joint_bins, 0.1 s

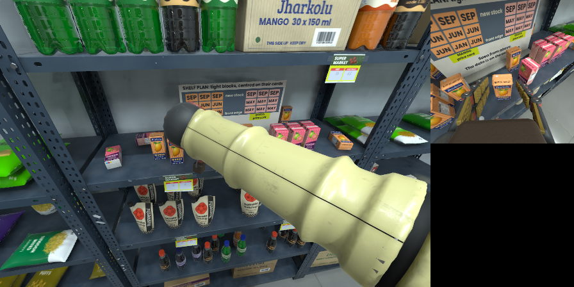R joints -29 -21 16 99 -51 63 75, 539 63 93, 69 -41 -59, -51 -86 0, 68. Torso joints 34. Base. Head -10 32. Camera 62 176 397, 83 -15 -53, -17 -98 0

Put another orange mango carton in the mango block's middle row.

128 128 128 128 128 128 128 132 128 128 128 128 128 128
